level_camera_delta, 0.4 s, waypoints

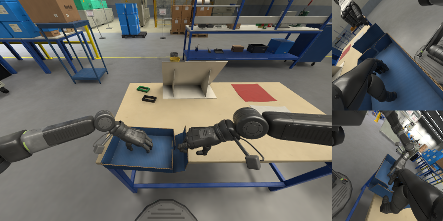R 92 412 191, -16 99 1, -98 -16 7, 21, tips 16 20 107, 17 69 108, 6 43 73, -10 40 62, -22 40 57. L -130 515 254, 0 100 1, -100 0 9, 69, tips 14 -5 124, 20 -88 125, 4 -89 125, -12 -91 122, -27 -90 109. Base. Head 0 39. Camera 532, 0 70 72, 100 0 0

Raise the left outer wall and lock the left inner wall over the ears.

R547506528501499523514t499491509i499508500m500500501r500500503l500499502 L499510498499500500502t501501500i500498500m500499500r500500500l499498499 B500500500
